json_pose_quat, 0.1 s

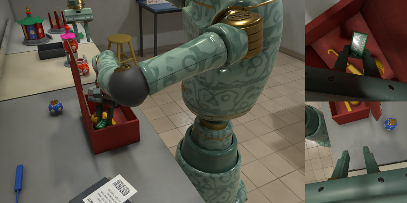R 556 -186 270, -13 40 -91, 95 33 1, 30. L 462 130 72, 11 23 -97, 90 -43 0, 29. Base. Camera 342 813 599, -7 -83 -55, -100 8 0
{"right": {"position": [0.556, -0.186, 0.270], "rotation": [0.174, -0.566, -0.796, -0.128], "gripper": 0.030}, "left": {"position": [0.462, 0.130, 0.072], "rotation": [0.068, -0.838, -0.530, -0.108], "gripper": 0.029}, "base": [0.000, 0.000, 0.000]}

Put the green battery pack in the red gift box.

{"right": {"position": [0.556, -0.186, 0.271]}, "left": {"position": [0.461, 0.130, 0.033], "rotation": [0.065, -0.839, -0.530, -0.109], "gripper": 0.021}}
